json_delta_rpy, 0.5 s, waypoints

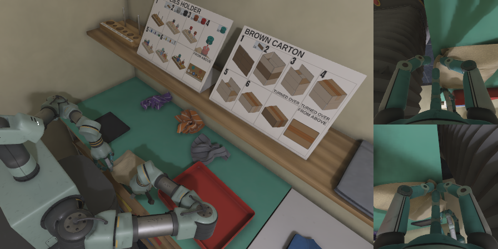R 323 -67 20, -9 33 -94, -76 59 28, 6, tips 0 -12 144, 9 5 143, -9 5 143. L 304 130 22, 2 -29 -96, 91 40 -10, 22, tips 0 18 146, 17 -10 147, -17 -10 147. Base. Camera 47 -579 1043, 53 46 -71, 70 -71 6

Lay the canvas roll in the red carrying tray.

{"right": {"position": {"x": 0.3, "y": -0.5, "z": 2.0}, "grip": 0.09, "thumb": {"thumb_x": 0.0, "thumb_y": -2.0, "thumb_z": 1.5}, "index": {"index_x": 4.3, "index_y": 2.1, "index_z": 2.8}, "middle": {"middle_x": -2.9, "middle_y": 2.0, "middle_z": 2.1}}, "left": {"position": {"x": 0.4, "y": 0.2, "z": 1.5}, "thumb": {"thumb_x": 0.0, "thumb_y": 0.2, "thumb_z": 0.0}, "index": {"index_x": 0.3, "index_y": -0.4, "index_z": -0.4}, "middle": {"middle_x": 0.2, "middle_y": 0.0, "middle_z": 0.0}}, "base": {"forward": 0.1, "left": 0.1, "turn_left": 0.0}}
